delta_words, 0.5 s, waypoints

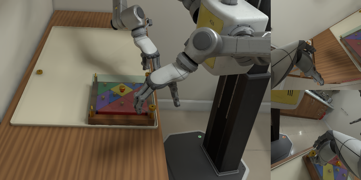R 100 699 1163, 0 100 0, 60 0 -80, 35, tips 14 25 134, 25 76 135, 7 76 135, -11 43 71. L 101 576 766, 0 100 0, 97 0 24, 104, tips 9 10 133, 25 -112 135, 6 -113 135, -11 -113 131. Base. Camera 810, 3 57 82, 100 -6 0

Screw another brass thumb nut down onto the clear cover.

R down 1 ccw 55 open 1t500499500i500500500m500500500r500500500 L left 1 down 1 near 1 tipaway 0 B500500500
